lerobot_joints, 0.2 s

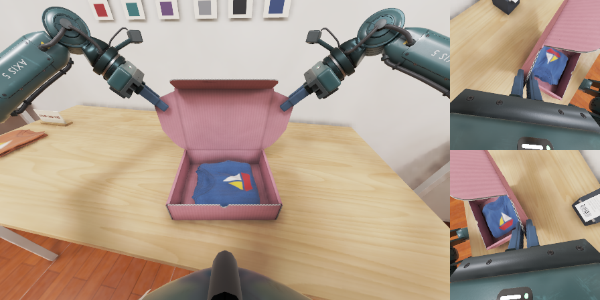R joints 106 51 -83 87 -59 75 -33, 528 -171 1029, 21 61 -76, 95 -31 1, 8. L joints 92 48 -63 87 -70 85 -27, 528 175 1030, 20 -60 -77, -94 -33 1, 8. Torso joints 250. Base. Head 0 38. Camera 116 0 1190, 79 0 -62, 0 -100 0
{"right_j1.pos": 105.6, "right_j2.pos": 51.0, "right_j3.pos": -82.9, "right_j4.pos": 86.9, "right_j5.pos": -59.1, "right_j6.pos": 75.3, "right_j7.pos": -33.0, "right_grip.pos": 7, "left_j1.pos": 92.5, "left_j2.pos": 48.4, "left_j3.pos": -62.6, "left_j4.pos": 86.8, "left_j5.pos": -69.8, "left_j6.pos": 84.6, "left_j7.pos": -27.2, "left_grip.pos": 8, "t1.pos": 249.8, "forward.pos": 0.0, "left.pos": 0.0, "turn_left.pos": 0.0, "pan.pos": 0.0, "tilt.pos": 38.0}

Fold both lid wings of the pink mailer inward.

{"right_j1.pos": 109.2, "right_j2.pos": 53.3, "right_j3.pos": -86.7, "right_j4.pos": 93.3, "right_j5.pos": -62.6, "right_j6.pos": 70.1, "right_j7.pos": -21.3, "right_grip.pos": 8, "left_j1.pos": 93.3, "left_j2.pos": 50.9, "left_j3.pos": -63.7, "left_j4.pos": 93.4, "left_j5.pos": -73.8, "left_j6.pos": 80.7, "left_j7.pos": -15.6, "left_grip.pos": 8, "t1.pos": 249.9, "forward.pos": 0.0, "left.pos": 0.0, "turn_left.pos": 0.0, "pan.pos": 0.0, "tilt.pos": 38.1}
